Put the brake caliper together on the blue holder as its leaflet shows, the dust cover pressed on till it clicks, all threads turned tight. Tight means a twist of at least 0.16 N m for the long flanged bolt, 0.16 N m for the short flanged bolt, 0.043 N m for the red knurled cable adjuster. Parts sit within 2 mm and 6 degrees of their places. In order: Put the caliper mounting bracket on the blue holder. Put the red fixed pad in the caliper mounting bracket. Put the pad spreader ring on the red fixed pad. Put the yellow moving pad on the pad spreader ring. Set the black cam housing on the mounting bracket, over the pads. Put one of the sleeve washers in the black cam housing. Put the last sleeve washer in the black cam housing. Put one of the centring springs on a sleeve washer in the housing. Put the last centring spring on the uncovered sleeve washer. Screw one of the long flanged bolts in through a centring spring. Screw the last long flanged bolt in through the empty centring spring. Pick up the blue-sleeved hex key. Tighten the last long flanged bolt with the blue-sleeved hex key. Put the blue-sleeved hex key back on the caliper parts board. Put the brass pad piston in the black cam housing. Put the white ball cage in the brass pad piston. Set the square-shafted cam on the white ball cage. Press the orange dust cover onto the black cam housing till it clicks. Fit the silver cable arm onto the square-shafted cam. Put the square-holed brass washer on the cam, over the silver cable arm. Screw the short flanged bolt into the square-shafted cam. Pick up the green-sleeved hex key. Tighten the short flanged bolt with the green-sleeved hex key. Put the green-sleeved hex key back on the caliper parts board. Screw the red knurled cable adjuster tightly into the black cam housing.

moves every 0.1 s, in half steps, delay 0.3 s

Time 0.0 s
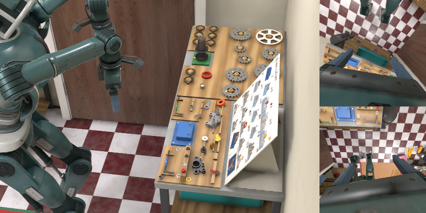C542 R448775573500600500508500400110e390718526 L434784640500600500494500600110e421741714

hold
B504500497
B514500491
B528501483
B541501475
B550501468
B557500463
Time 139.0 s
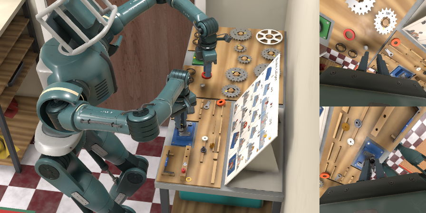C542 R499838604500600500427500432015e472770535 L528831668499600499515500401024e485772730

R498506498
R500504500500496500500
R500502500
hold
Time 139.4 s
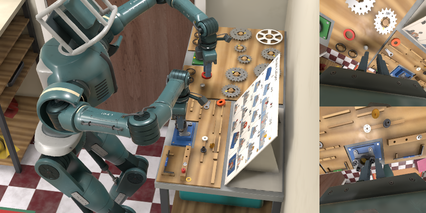C542 R499838604500600500490500401015e472773535 L528831668499600499515499401024e485772730

hold
R502500500
R502500502500500500485
hold
hold
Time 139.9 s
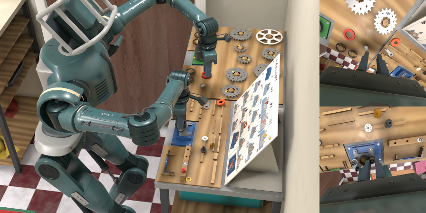C542 R499839604500600500492500400015e472773535 L528831668499600499515499401024e485772730

hold
R500500500500508500500
R500500500500548500500e498488500
R500500500500592500500
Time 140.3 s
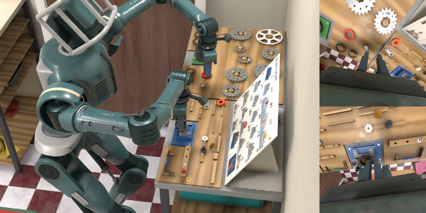C542 R499839604500600500492500400009e472773535 L528831668499600499515500401024e485772730

R500500500500610500500
R502500500500614500500
R502500500500614500500e499484504
R500500500500614500500
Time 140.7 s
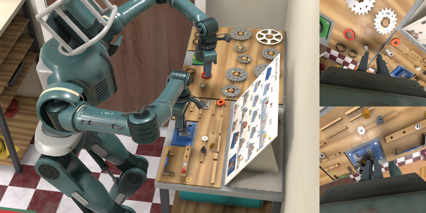C542 R499839604500600500457500410009e472772535 L528831668499600499515499401024e485772730

R500500500500614500500
R500500500500614500500
R500500500500614500500e497480507
R502500500500616500500
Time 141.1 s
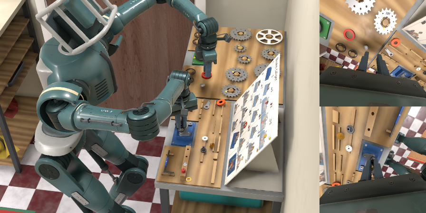C542 R499839604500600500403500475009e472769536 L528831668499600499515499401024e485771730

R500500500500614500500
R500500502500614500500
R500500502500614500500e496476511
R500500500500614500500
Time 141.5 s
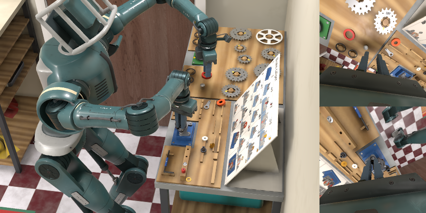C542 R499839604500600500418500558009e471765537 L528831668499600499515500401024e485772730

R502500500500616500500
R500500500500616500500
R500500500500614500500
R500500500500614500500e495472515
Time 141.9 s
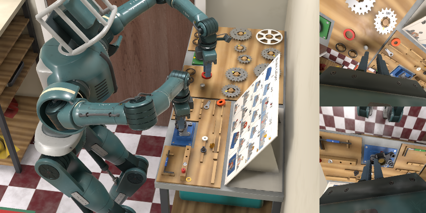C542 R499839604500600500492500600009e470761539 L528831668499600499515500401024e485772730

R500500500500614500500
R500500500500606500510
R500498500500566500506
R500498500500522500500
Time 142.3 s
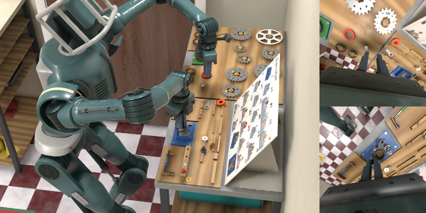C542 R499839604501600500571500570009e469756541 L528831668499600499515499401024e485772730

hold
hold
R500496500
R500490500500492500500
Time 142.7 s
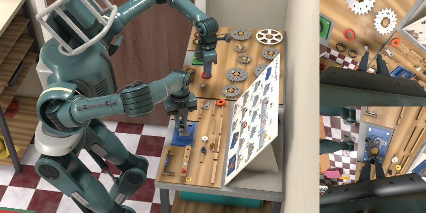C542 R499839604501600500597499526015e469753543 L528831668499600499515499401024e485772730

R500492500500452500500
R500498500500408500500
R500502500500390500500
R502502500500386500500
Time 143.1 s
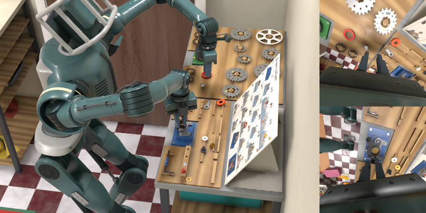C542 R499838604501600500594499533015e468752543 L528831668499600499515499401024e485772730

R502500500500386500500
R500500500500386500500e503514493
R500500500500386498500
R500500500500386498500
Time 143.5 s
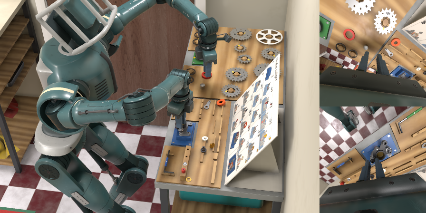C542 R499838604500600500539500592015e470758540 L528831668499600499515499401024e485772730

R500502500500386500500
R500500500500386500500
R500500500500386500500
R500500500500386500500
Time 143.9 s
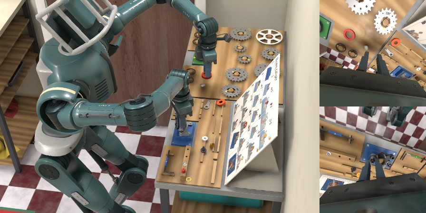C542 R499838604501600500455501589015e470762538 L528831668499600499515499401024e485772730

R500500500500386500500e501510496
R500500500500386500500
R500500500500386500500
R500502500500386500500
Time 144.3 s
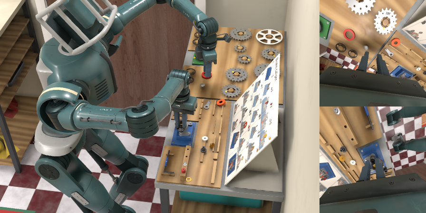C542 R499838604501600500403501522015e471767536 L528831668499600499515499401024e485772730

R500500500500386500500
R500500500500386500500e502510500
R500500500500386500500
R500500500500394500500
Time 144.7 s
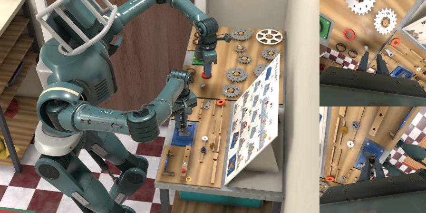C542 R499838604500600500420501440015e472770535 L528831668499600499515499401024e485772730

R500500500500434500500
R500500500500476500500
hold
hold
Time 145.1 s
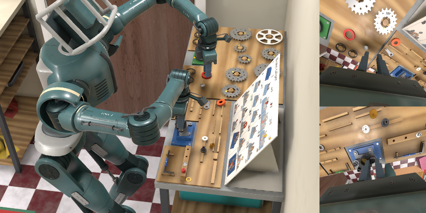C542 R499838604500600500487500401015e472773535 L528831668499600499515499401024e485772730

R500506500
R500508500
R500506500
hold
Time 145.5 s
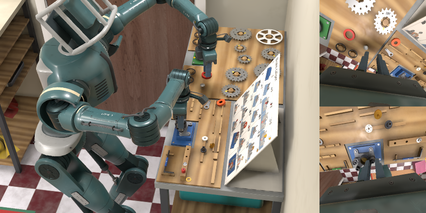C542 R499838604500600500492500400015e472773535 L528831668499600499515499401024e485772730

hold
hold
R500500500500500500485
hold
hold
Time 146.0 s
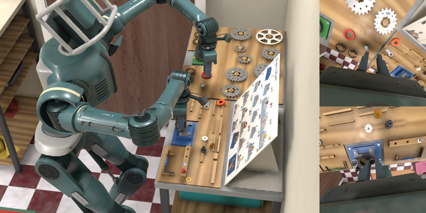C542 R499839604500600500492500400015e472774535 L528831668499600499515499401024e485772730

hold
R500500500500526500500
R500500500500574500500e498488502
R500500502500604500500
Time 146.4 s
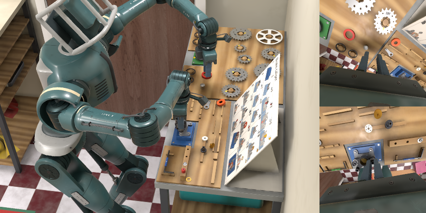C542 R499839604500600500492500400009e472774535 L528831668499600499515499401024e485772730

R500502502500612500500
R500502500500614500500
R500502500500614500500e499484504
R500502500500614500500
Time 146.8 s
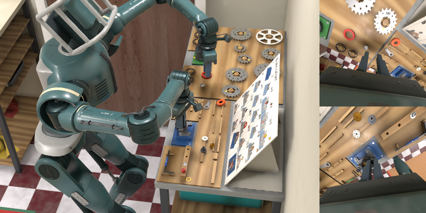C542 R499839604500600500439500421008e472772535 L528831668499600499515500401024e485772730

R500502500500614500500
R500502500500614500500
R500502500500614500500e497480507
R502502502500616500500
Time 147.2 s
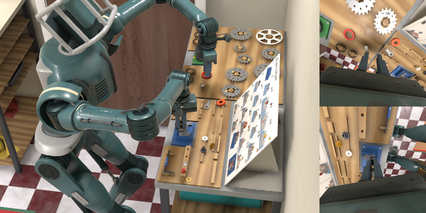C542 R499839604500600500400500496008e472769536 L528831668499600499515499401024e485771730

R502502502500616500500
R502502502500614500500
R502502502500614500500
R502502500500614500500e496476511
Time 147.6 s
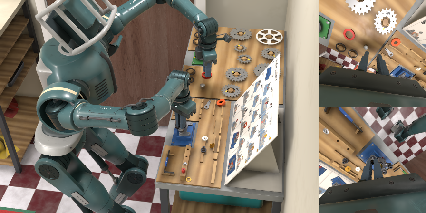C542 R499839604500600500433500574008e471766537 L528831668499600499515500401024e485772730

R502502500500616498500
R502502500500614500500
R502502500500614500500
R500502500500614500500
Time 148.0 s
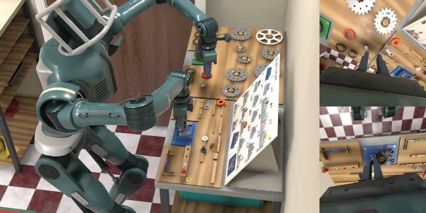C542 R499839604500600500514500599008e471762538 L528831668499600499515500401024e485772730

R500500500500614500500
R500500500500588500510
R500500500500542500507
hold
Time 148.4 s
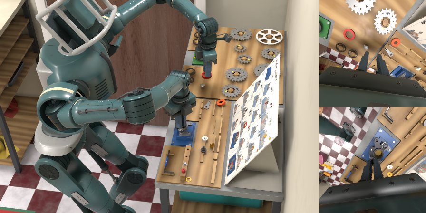C542 R499839604501600500585499553008e470757540 L528831668499600499515499401024e485772730

R500500500
R500496500500500500500
R500490500
R500490500500474500500e498496498
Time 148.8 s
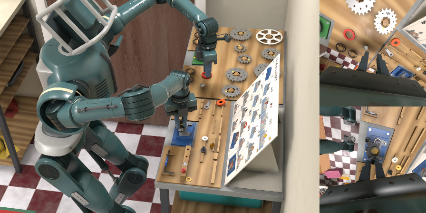C542 R499839604501600500597499526015e469755542 L528831668499600499515500401024e485772730

R500496500500428500500e503510495
R500500500500396500500
R502502498500386500500
R502502500500386500500
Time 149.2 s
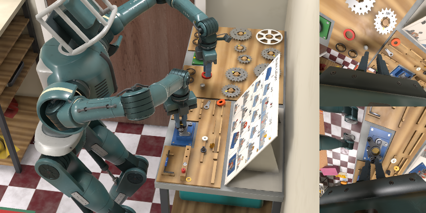C542 R499837604501600500591499541015e469755541 L528831668499600499515499401024e485772730

R500500502500386500500
R500500500500386498500e503516493
R500500498500386498500
R500500500500386500500
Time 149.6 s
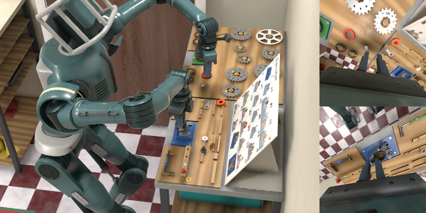C542 R499838604500600500529500596015e470760539 L528831668499600499515500401024e485772730

R500500500500386500500
R500500500500386500500
R500500500500386500500e501510496
R500500500500384500500
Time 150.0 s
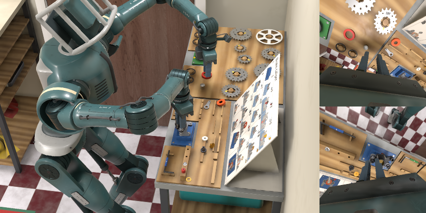C542 R499838604501600500445500584015e471764537 L528831668499600499515499401024e485772730

R500500500500386500500
R500502500500386500500
R500502500500386500500
R500500500500386500500e502510498
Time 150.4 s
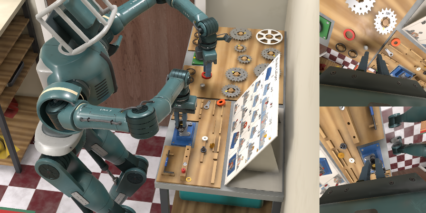C542 R499837605500600500401500511015e471768536 L528831668499600499515499401024e485772730

R500500500500386500500
R500500500500386500500
R500500500500386500500
R500502500500412500500
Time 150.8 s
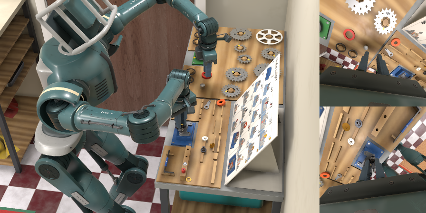C542 R499837604500600500427500432015e472771535 L528831668499600499515499401024e485771730

R500508500500458500500
R500510500
hold
R500500500500500500500
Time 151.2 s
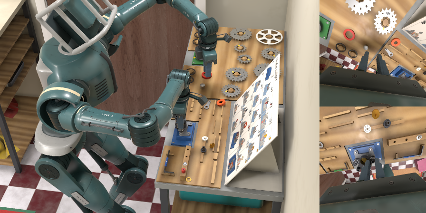C542 R499838605500600500490500400015e472774534 L528831668499600499515499401024e485771730

R500500500
hold
R500500500500500500485
hold
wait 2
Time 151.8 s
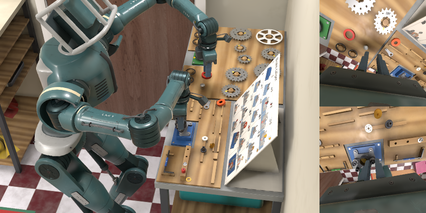C542 R499839604500600500492500400015e472775534 L528831668499600499515499401024e485771730

R500500500500526500500e498490500
R500502500500572500500
R500502500500604500500
R500502500500612500500
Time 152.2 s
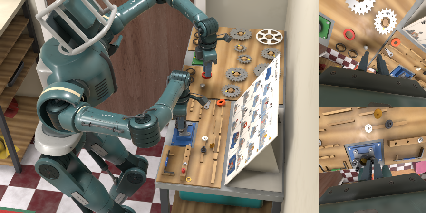C542 R499839604500600500492500400008e472775534 L528831668499600499515499401024e485771730

R500502500500614500500e499486504
R500502500500614500500
R500502500500614500500
R500502500500614500500
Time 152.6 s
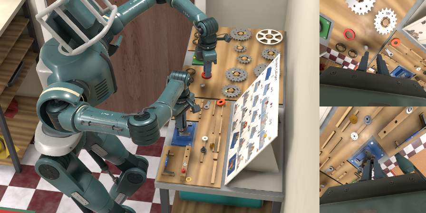C542 R499839604500600500431500428008e472773535 L528831668499600499515499401024e485772730

R500502500500614500500e499484506
R500502500500614500500
R500502500500616500500
R500502500500614500500
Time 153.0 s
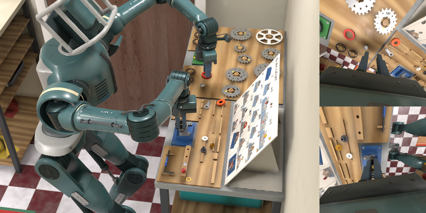C542 R499839604501600500400501507008e472770535 L528831668499600499515499401024e485772730

R500502500500614500500e497480507
R500502500500616500500
R502502500500616500500
R502502500500614500500
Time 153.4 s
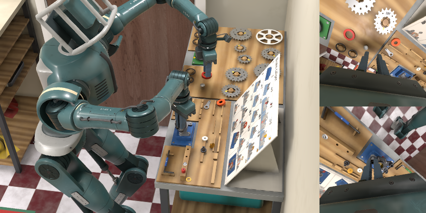C542 R499839604501600500441501581008e471767536 L528831668499600499515500401024e485772730

R500502500500614500500e495476507
R500502500500614500500
R500502500500614500500
R500502500500614500500
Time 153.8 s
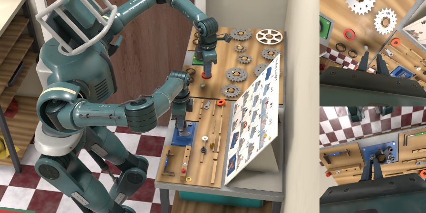C542 R499839604501600500524500597008e471763538 L528831668499600499515500401024e485772730

R500502500500588500510
R500502500500542500507
hold
hold
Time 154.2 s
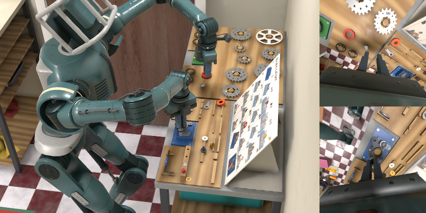C542 R499839604501600499590500544008e470758540 L528831668499600499515500401024e485772730

R500494500
R500488500
R500488500500474500500
R502494500500428500500
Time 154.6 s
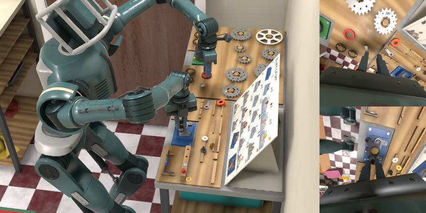C542 R499840604501600499596500526015e470757541 L528831668499600499515500401024e485772730

R502500500500396500500e505520491
R500502500500386500500
R500502500500386500500
R500500500500386500500
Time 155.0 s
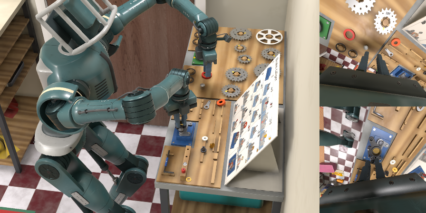C542 R499837604501600499587500550015e470758540 L528831668499600499515499401024e485772730

R500500500500386500500e503516493
R500500500500386500500
R500500500500386500500
R500500500500386500500
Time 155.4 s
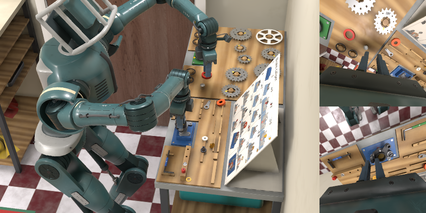C542 R499838604501600500518500598015e471763537 L528831668499600499515499401024e485772730

R500500500500386500500e501512496
R500500500500386500500
R500500500500386500500
R500502500500386500500
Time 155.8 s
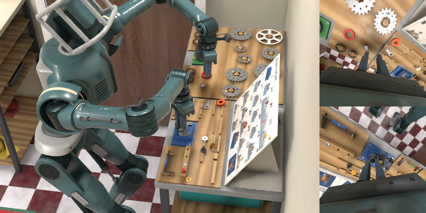C542 R499838604500600500436500577015e471767536 L528831668499600499515499401024e485772730

R500500500500386500500
R500500500500386500500e502508500
R500500500500386500500
R500500500500386500500
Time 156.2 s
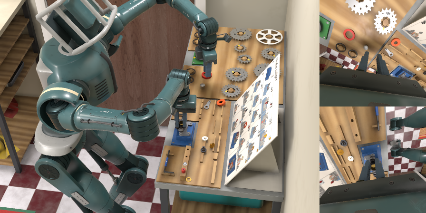C542 R499838604501600500400501500015e472770535 L528831668499600499515499401024e485772730

R500500500500386500500
R500500500500386500500
R500504500500412500500
R500510500500458500500
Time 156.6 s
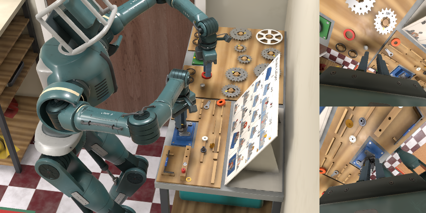C542 R499837604501600500435500424015e472773535 L528831668499600499515499401024e485771730

R500510500
hold
hold
hold
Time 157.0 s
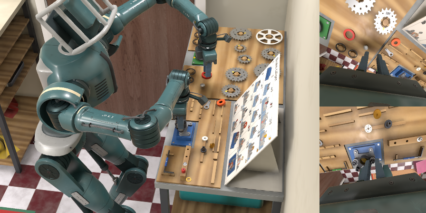C542 R499838605501600500492500400015e472776534 L528831668499600499515499401024e485772730

R500500500500500500485
hold
hold
hold
hold
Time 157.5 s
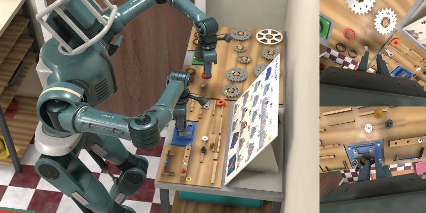C542 R499839604501600500492500400014e472776534 L528831668499600499515499401024e485772730

hold
R500500500500526500500e498490500
R500502500500572500500
R500502500500604500500
